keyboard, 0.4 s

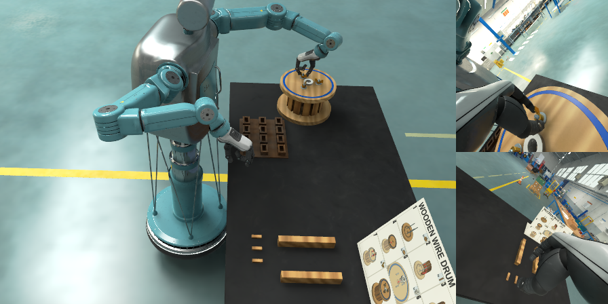R 60 994 988, 1 100 0, 96 0 -28, 26, tips 16 18 124, 15 75 125, 6 43 74. L 380 1133 1715, 0 100 0, 95 0 -32, 10, tips 16 -29 124, 15 -65 125, 7 -44 72. Base. Camera 2157, 2 69 72, 100 -2 0

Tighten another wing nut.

R> x1 L> r11 s2 q21 z4 thumb -1 4 1 index 0 -4 0 middle -1 0 1
